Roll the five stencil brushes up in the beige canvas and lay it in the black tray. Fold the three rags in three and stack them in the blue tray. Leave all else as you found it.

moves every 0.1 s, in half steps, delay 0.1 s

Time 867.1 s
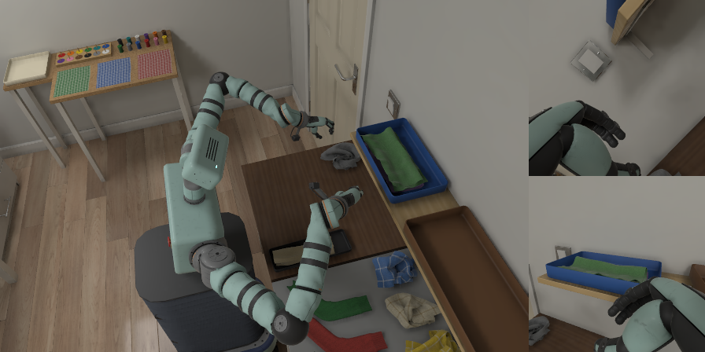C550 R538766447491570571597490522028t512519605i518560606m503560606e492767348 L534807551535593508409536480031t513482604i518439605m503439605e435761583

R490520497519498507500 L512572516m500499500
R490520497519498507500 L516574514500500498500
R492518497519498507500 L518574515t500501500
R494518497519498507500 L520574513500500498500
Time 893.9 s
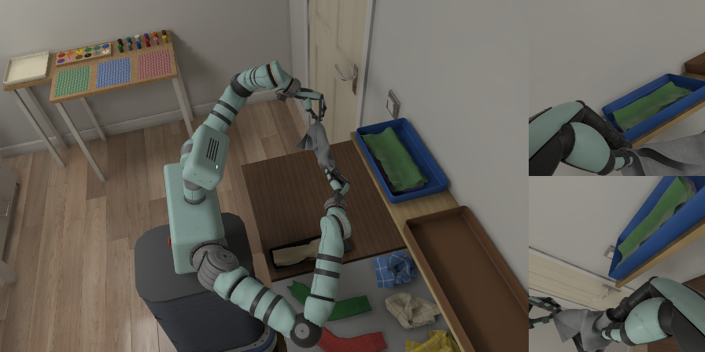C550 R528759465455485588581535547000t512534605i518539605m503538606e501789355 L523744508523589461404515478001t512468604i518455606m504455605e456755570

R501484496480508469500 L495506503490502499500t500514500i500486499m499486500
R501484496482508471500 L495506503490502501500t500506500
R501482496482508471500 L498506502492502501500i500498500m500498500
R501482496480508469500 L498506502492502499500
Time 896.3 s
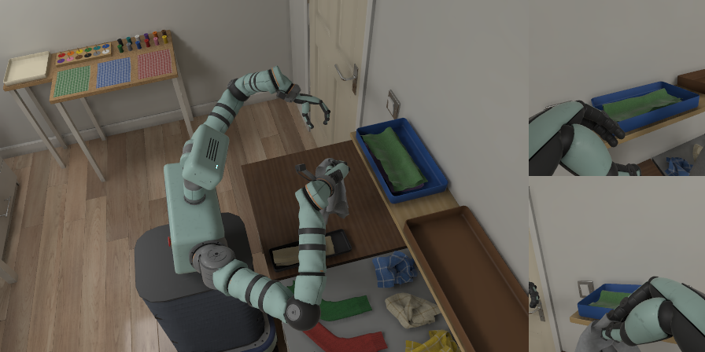C550 R531750463494556583595479522000t512534605i518539604m503538606e500767357 L523752510522576440403511478033t513483604i518438605m504438605e452766578

R498496502498500500500 L496500501
R498488502486502496500 L495508505494500499500e499520506
R497480504475506492500 L495514509488500500500
R497474506471508492500 L494520515486502500500
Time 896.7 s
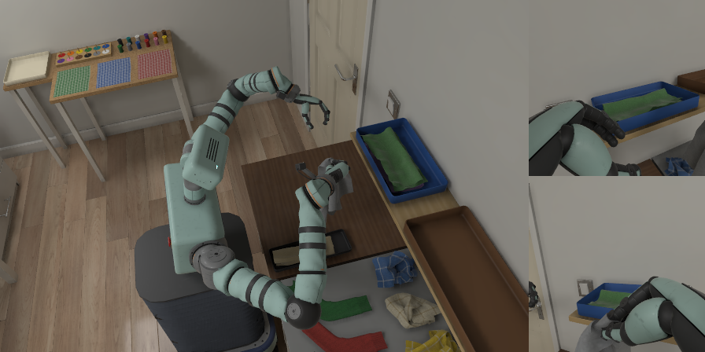C550 R531749463495559581595478522000t512534605i518539604m503538606e500765358 L523753510523575438403511478033t513483604i518438605m504438605e451767578

R499472508471508492500 L493526519484502498500
R499470508469506489500 L493528521484502498500
R499470506469508489500 L491528519486502500500
R497470506471508492500 L491530519486500500500
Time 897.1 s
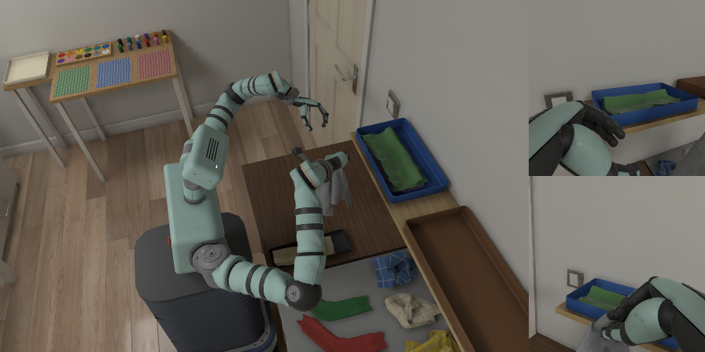C550 R532744464504578563595477522000t512534605i518539605m503538605e501753369 L522759515522566429403509478033t513483604i518438605m504438605e444776584

R497470506471508492500 L493530517486500500500
R497470506471508490500 L494526513486502500500
R497472508469508489500 L495524507486502500500
R499474508467508489500 L497524506486502500500
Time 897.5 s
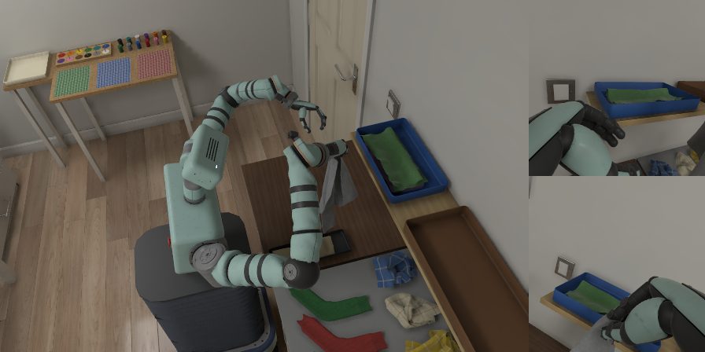C550 R532739465512588546595476521000t512535605i518539605m503538605e501745376 L521765518522559422403506478033t513483604i518438605m504438605e440781586

R499474510467508489500 L495522503486500500500
R497476510467510491500 L496520499486500500500
R495476509467510491500 L496518499486500500500
R496476512467510489500 L496518499486500500500
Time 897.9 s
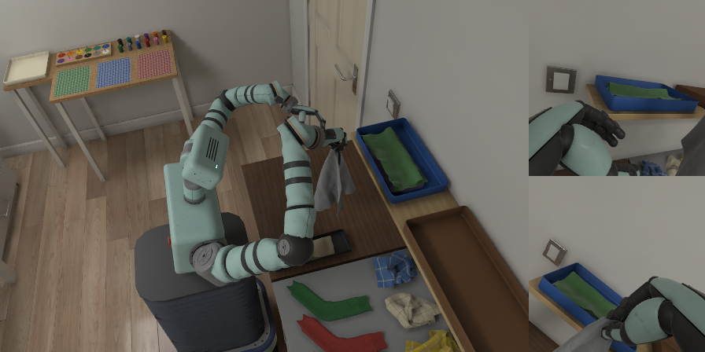C550 R533734467520596522594475522000t512535605i518539605m503538605e497735387 L520770519521550416403504477033t513483604i518438605m504438605e436787588

R496478512467508489500 L498518500486502500500
R496480512465508489500 L498516500486502500500
R496480512469510489500 L498516498488500500500
R495486505481506493500 L496508497
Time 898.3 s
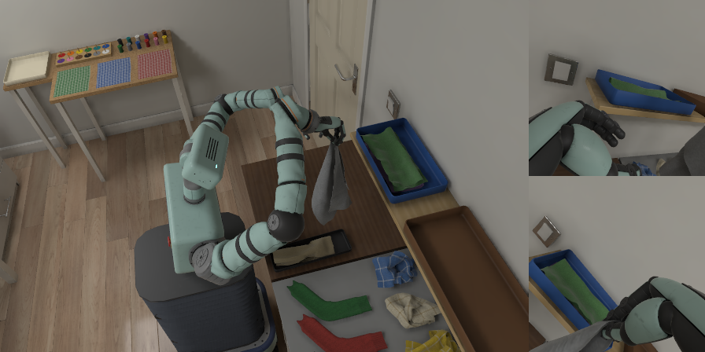C550 R533730469528595492594474522000t512535605i518539605m503538605e491727403 L520775519521540411402501478033t513483604i518438605m504438605e433794588

R496494499 L496500497498500500500
hold
hold
hold
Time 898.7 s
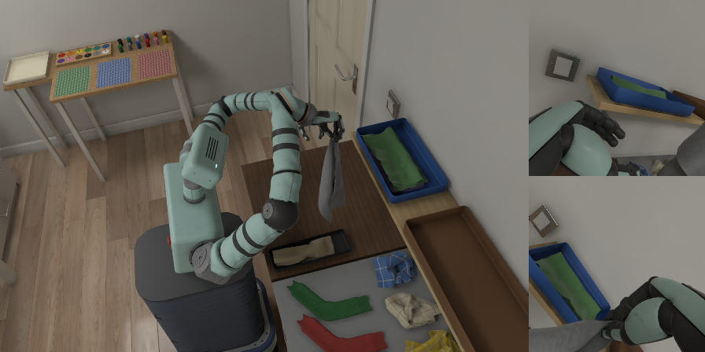C550 R532729470530594486594473522000t512535605i518539605m503538605e490726404 L520776519521538410403501478033t513483604i518438605m504438605e432794588

hold
hold
hold
hold
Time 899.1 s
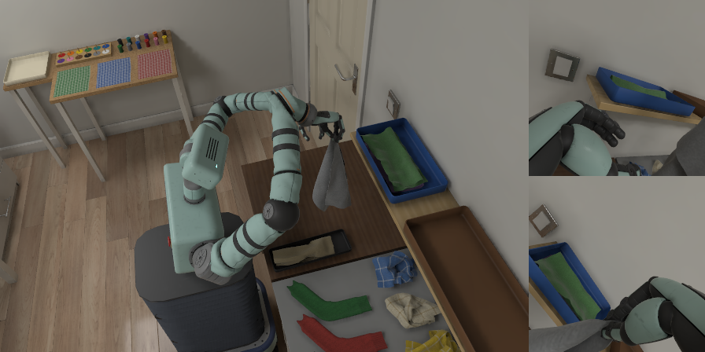C550 R532729470530594486594473522000t512535605i518539605m503538605e490726404 L520776519521538410403501478033t513483604i518438605m504438605e432794588

hold
hold
hold
hold
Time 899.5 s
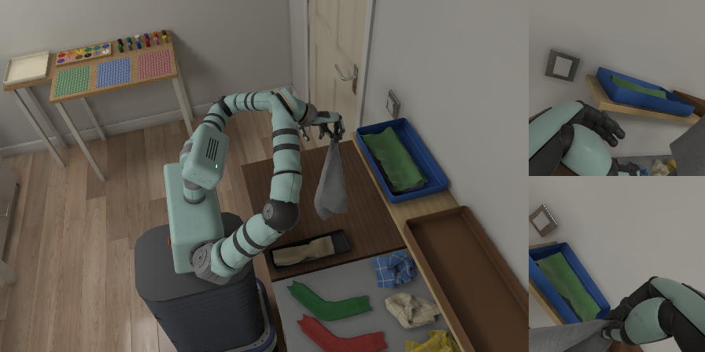C550 R532729470530594486594473522000t512535605i518539605m503538605e490726404 L520776519521538410403501478033t513483604i518438605m504438605e432794588

hold
hold
hold
hold
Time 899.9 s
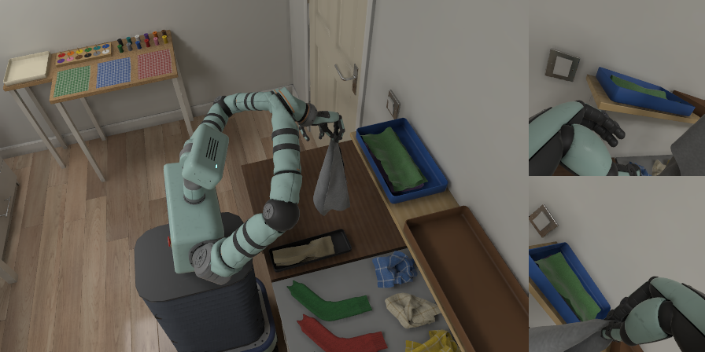C550 R532729470530594486594473522000t512535605i518539605m503538605e490726404 L520776519521538410403501478033t513483604i518438605m504438605e432794588

hold
hold
hold
hold
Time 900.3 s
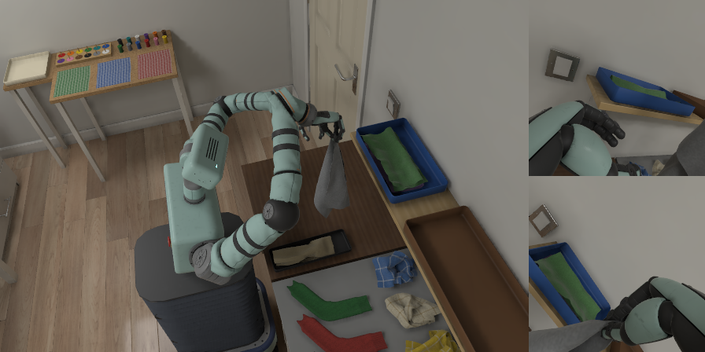C550 R532729470530594486594473522000t512535605i518539605m503538605e490726404 L520776519521538410403501478033t513483604i518438605m504438605e432794588

hold
hold
hold
hold
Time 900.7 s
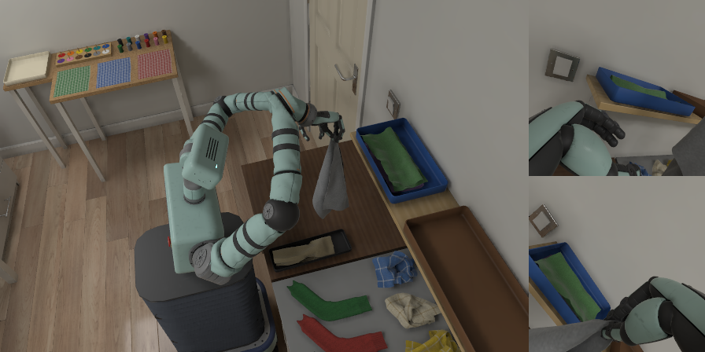C550 R532729470530594486594473522000t512535605i518539605m503538605e490726404 L520776519521538410403501478033t513483604i518438605m504438605e432794588

hold
hold
hold
hold
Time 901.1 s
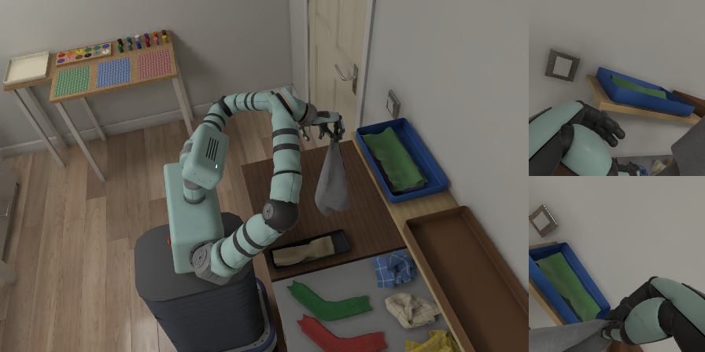C550 R532729470530594486594473522000t512535605i518539605m503538605e490726404 L520776519521538410403501478033t513483604i518438605m504438605e432794588

hold
hold
hold
hold
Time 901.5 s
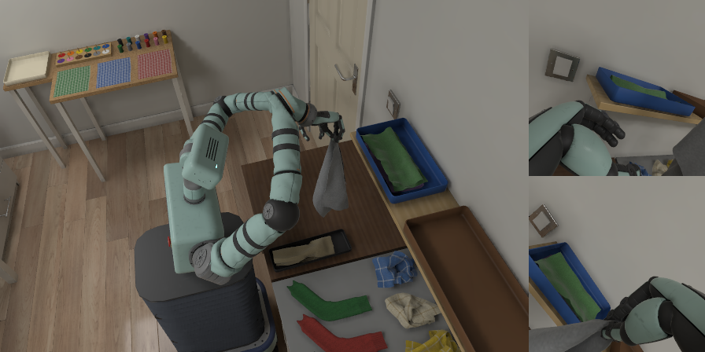C550 R532729470530594486594473522000t512535605i518539605m503538605e490726404 L520776519521538410403501478033t513483604i518438605m504438605e432794588

hold
hold
hold
hold
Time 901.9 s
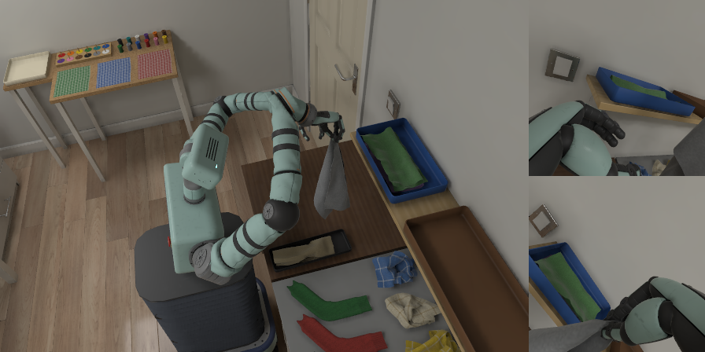C550 R532729470530594486594473522000t512535605i518539605m503538605e490726404 L520776519521538410403501478033t513483604i518438605m504438605e432794588

hold
hold
hold
hold
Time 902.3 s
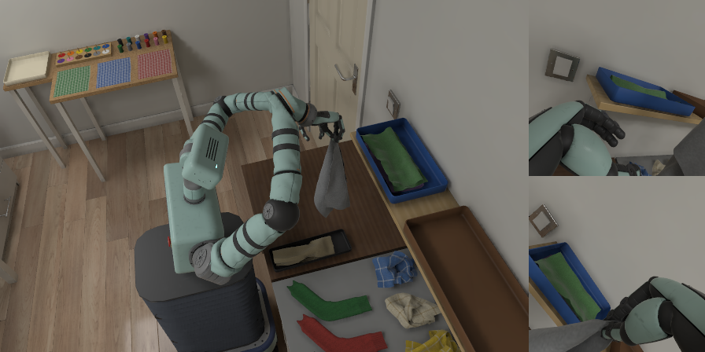C550 R532729470530594486594473522000t512535605i518539605m503538605e490726404 L520776519521538410403501478033t513483604i518438605m504438605e432794588

hold
hold
hold
hold
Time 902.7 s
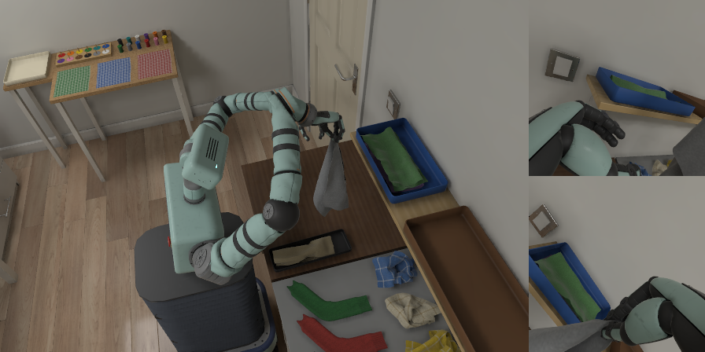C550 R532729470530594486594473522000t512535605i518539605m503538605e490726404 L520776519521538410403501478033t513483604i518438605m504438605e432794588

hold
hold
hold
hold
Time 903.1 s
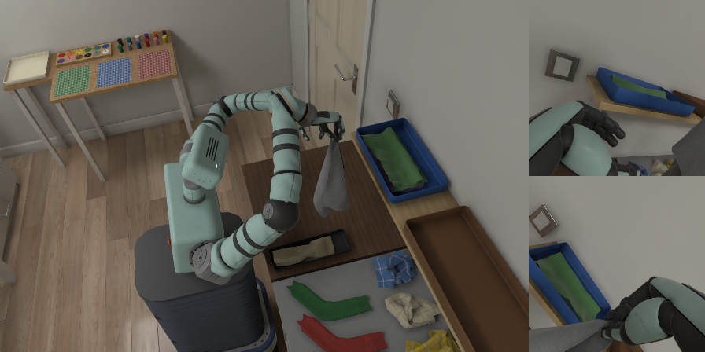C550 R532729470530594486594473522000t512535605i518539605m503538605e490726404 L520776519521538410403501478033t513483604i518438605m504438605e432794588

hold
hold
hold
hold
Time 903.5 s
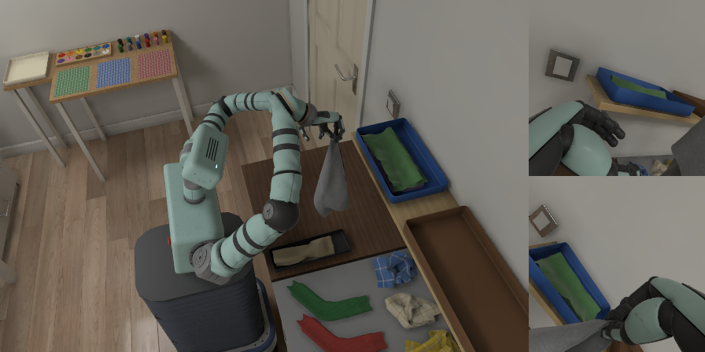C550 R532729470530594486594473522000t512535605i518539605m503538605e490726404 L520776519521538410403501478033t513483604i518438605m504438605e432794588

hold
hold
hold
hold
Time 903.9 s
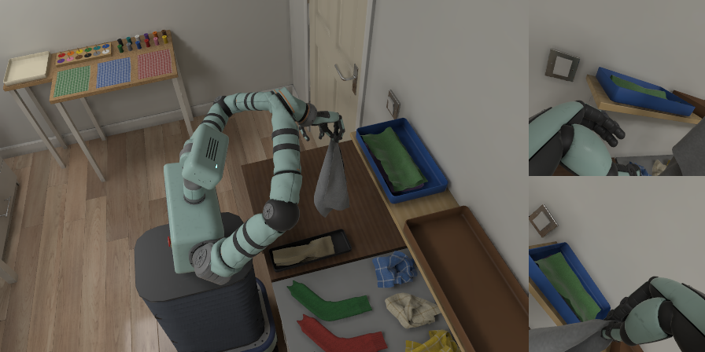C550 R532729470530594486594473522000t512535605i518539605m503538605e490726404 L520776519521538410403501478033t513483604i518438605m504438605e432794588

hold
hold
hold
hold
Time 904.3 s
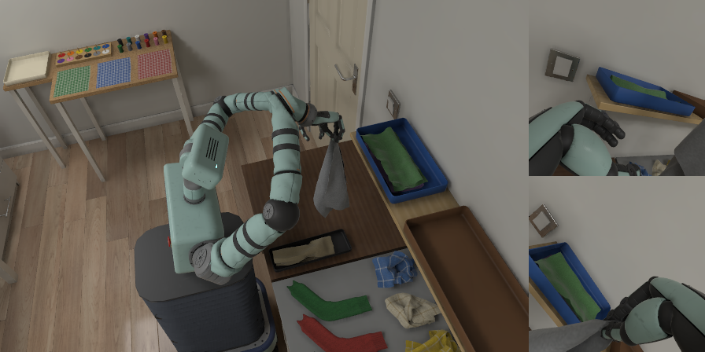C550 R532729470530594486594473522000t512535605i518539605m503538605e490726404 L520776519521538410403501478033t513483604i518438605m504438605e432794588

hold
hold
hold
hold
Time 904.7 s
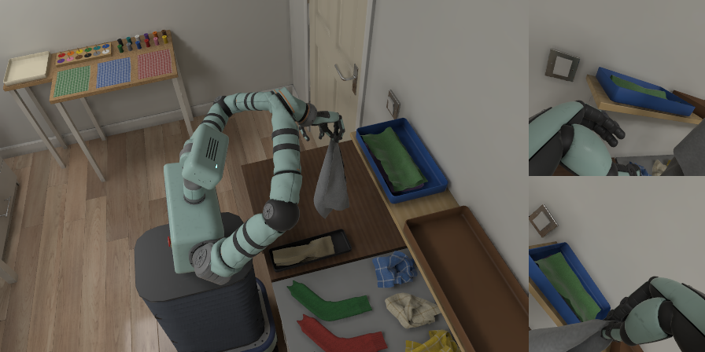C550 R532729470530594486594473522000t512535605i518539605m503538605e490726404 L520776519521538410403501478033t513483604i518438605m504438605e432794588

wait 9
R498496498490488501500 L499496496
R498496498480476499500 L497496493
R498498498478472499500 L497496493498500500500
R496498497476472499500 L497496493
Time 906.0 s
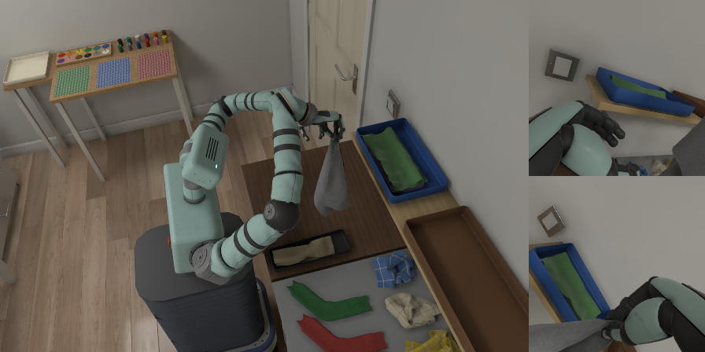C550 R532728470532593482591475532000t512535605i518539605m503538605e491727404 L520776519521538410403501478033t513483604i518438605m504438605e432794588

R496498499476472499500 L495496493
R496498499476472499500 L495496493
R498498498478472499500 L497496493498500500500
R498496498478472499500 L497496493
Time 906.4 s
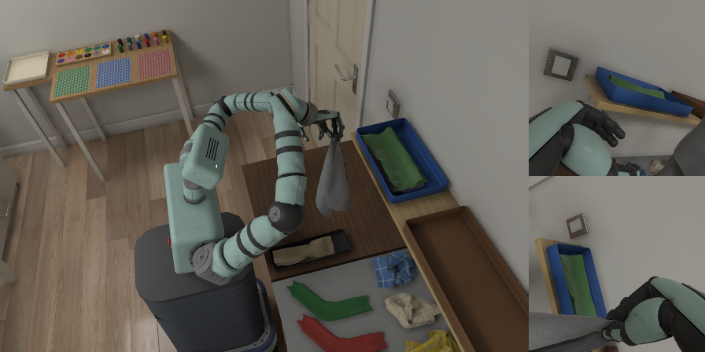C550 R532728470538588471580484557000t512535605i518539605m503538605e494730405 L519776518521537409403500478033t513483604i518438605m504438605e432795588

R498496498476472501500 L497496493
R496496497476472501500 L497496493
R496498497478474499500 L495496495498500498500
R496498497478472499500 L495496493
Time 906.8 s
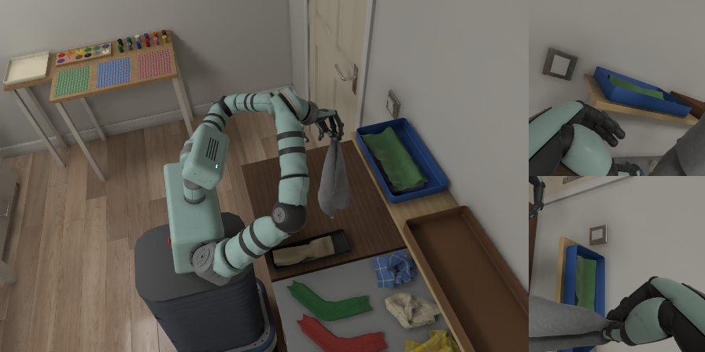C550 R533728470544583466568494573000t512535605i518539604m503538605e496731406 L519776517521536409403500478033t513483604i518438605m504438605e432794588

R496498497476472499500 L495496493498500500500
R498498498476472499500e512516514 L497496493
R498498498478472497500 L497496493
R496498497478470497500 L495496491
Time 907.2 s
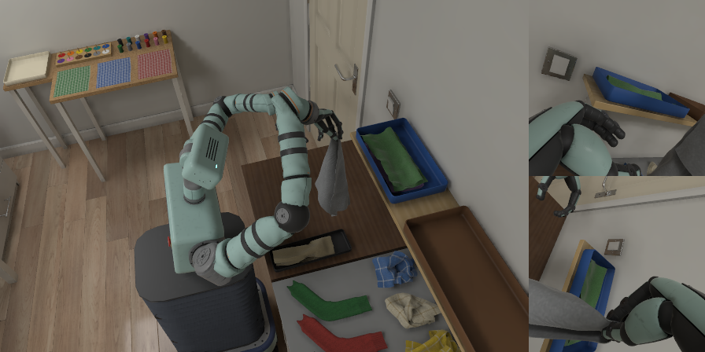C550 R533728470554575462548510587000t511535605i518539604m503538605e498735408 L519775516521534409403501478033t513483604i518438605m504438605e432795588

R496496497478470497500 L495496491498500500500
R497496495478470497500 L495496493
R497498495478470497500 L495496493
R497498495478470497500
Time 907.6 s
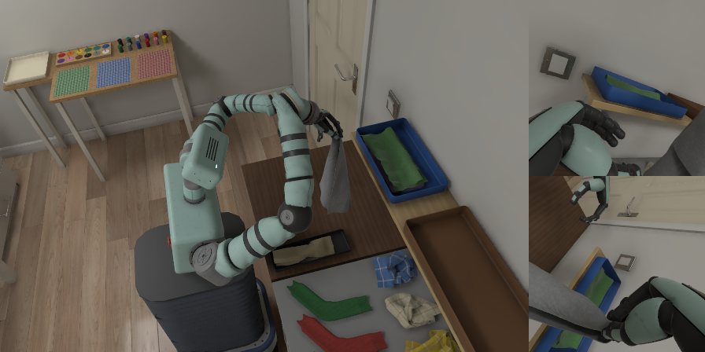C550 R533728470565567463528524593000t512535605i518539604m503538606e499736408 L518775515521533408403500478033t513483604i518438605m504438605e432795588

R497496495480470497500 L497496493498500500500e507512497
R497496495480470495500 L495496491
R497496495479472495500 L495498491
R497498495478472497500 L495498493
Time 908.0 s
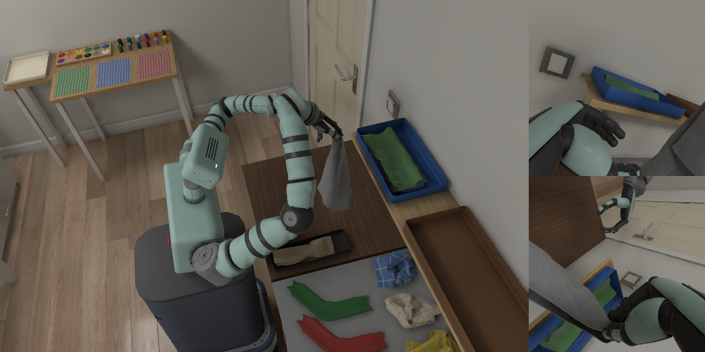C550 R533727470574559469507538592000t511535605i518539604m503538606e501738409 L518775514521533408403500478033t513483604i518438605m504438605e433796588

R497498495478470497500 L495496493498500498500
R499496496478470497500 L497496493
R499496496478470497500 L497496493
R497496495479470495500 L495496491
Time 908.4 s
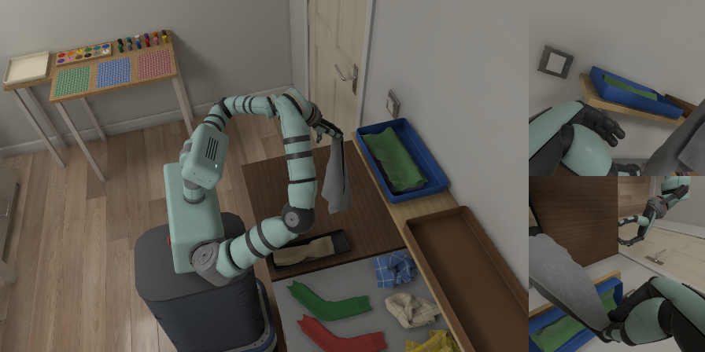C550 R533727470581554476490552585000t511535605i518539604m503539606e501739410 L517775513522532408403501478033t513483604i518438605m504438605e432796588

R497496493480470495500 L495496491498500500500
R497496493480470495500
R497496493481472493500 L497498493498500500500
R497496495481472493500e499500494 L495496491498500500500
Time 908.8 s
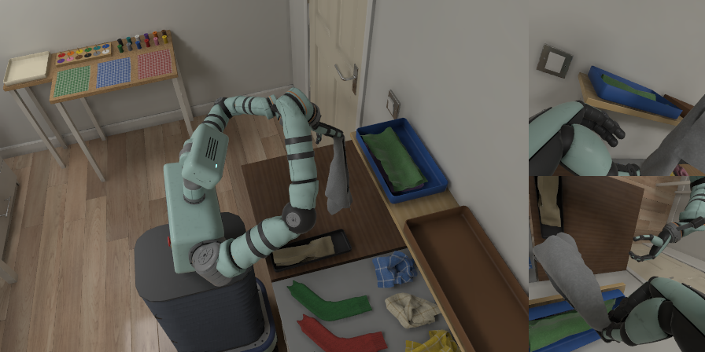C550 R533727470587548488474565571000t511535605i518539604m503539606e502739410 L517775512522531407403501478033t513483604i518438605m504438605e433796588

R499498496481470493500 L495496491498500500500
R499496494483470493500e501500494 L497496493
R497496493483470493500 L497498493498500500500
R497496493481472493500e497496493 L497496492
